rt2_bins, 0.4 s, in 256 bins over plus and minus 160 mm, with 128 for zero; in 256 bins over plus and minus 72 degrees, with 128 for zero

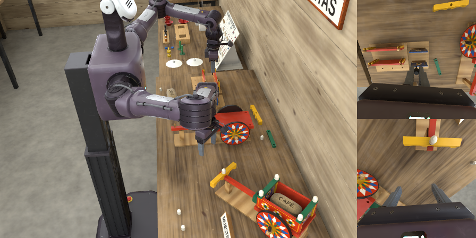R 381 -142 149, 0 0 -100, -65 -76 0, 80. L 477 387 217, 0 0 -100, -13 -99 0, 11. Base. Camera 252 -1208 1153, 1 79 -62, 100 -6 -5

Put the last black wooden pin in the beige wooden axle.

0 128 128 128 128 128 128 70 175 55 137 128 128 95 255 128 128 128
